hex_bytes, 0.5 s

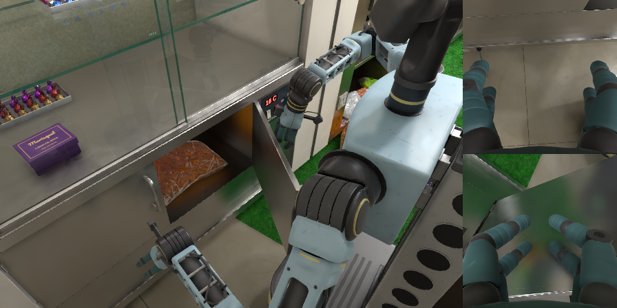R 138 709 821, -24 97 4, -13 0 -99, 20, tips 18 -18 131, 19 18 131, -19 18 131, -19 -18 131. L -218 845 494, -32 86 39, 77 0 64, 112, tips 19 66 132, 19 -66 131, -19 -66 131, -19 66 131. Camera 1275, -2 68 73, 100 3 0

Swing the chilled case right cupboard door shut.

5F68CF8C18B4705A00D31800800800800800800800800800800800800800800800800800800000800800800800800800800800800800800800
